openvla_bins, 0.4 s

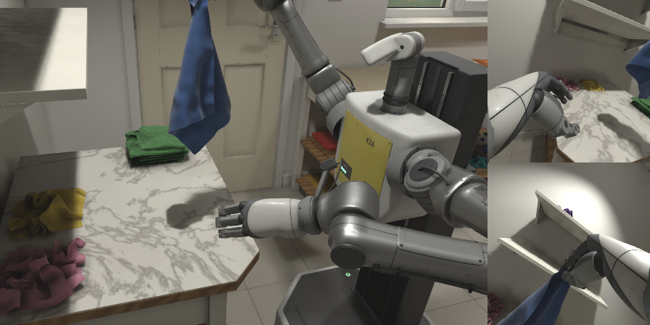R -85 -343 867, -70 70 13, -63 -54 -56, 0, tips 18 45 133, 25 60 136, 6 62 136, -11 55 132. L -4 107 825, -40 23 89, 91 1 41, 54, tips 13 -15 134, 25 -86 135, 7 -86 135, -12 -86 131. Base. Camera 1457, 5 -87 -49

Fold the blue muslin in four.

128 128 128 128 128 128 0 128 128 128 128 128 128 128 128 128 128 128 128 128 128 128 128 128 128 133 128 128 128 128 128 128 128 128 128 128 128 128 128 128 128
